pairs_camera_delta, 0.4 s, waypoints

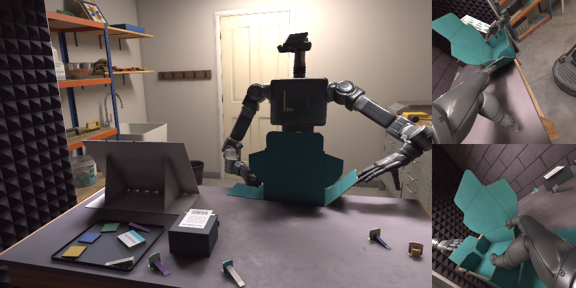R 223 132 1241, 93 18 -32, -34 11 -93, 81, tips 24 9 123, 21 106 124, 7 106 125, -10 41 66, -21 39 59. L 620 158 1123, -3 97 25, 99 7 -13, 96, tips 15 12 123, 27 -145 96, 4 -153 102, -17 -145 98, -38 -123 85. Base. Camera 1414, -4 -97 -24

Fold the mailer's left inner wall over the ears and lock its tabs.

R: position x=+3 y=+13 z=+4 rotation rx=+2.0 ry=-0.1 rz=-0.7 grip=+2 thumb thumb_x=-8 thumb_y=-3 thumb_z=+0 middle middle_x=-9 middle_y=-1 middle_z=+0 little little_x=+0 little_y=+0 little_z=+0 | L: position x=-50 y=-10 z=+8 rotation rx=+1.1 ry=-0.4 rz=+7.5 thumb thumb_x=+0 thumb_y=+0 thumb_z=-1 index index_x=+0 index_y=+0 index_z=+0 middle middle_x=+0 middle_y=+0 middle_z=+0 ring ring_x=+0 ring_y=+0 ring_z=+0 little little_x=+0 little_y=+0 little_z=+0 | base forward=+0 left=+0 turn_left=+0.0
